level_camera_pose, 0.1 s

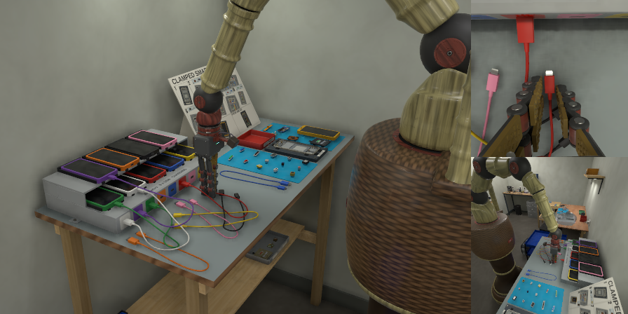R -69 642 1222, 1 100 0, 47 -1 88, 17. Base. Camera 662, 0 40 91, 100 -1 0
R483660555501600500547499588017 B500500500

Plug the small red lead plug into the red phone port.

R483661555501600500547499588000
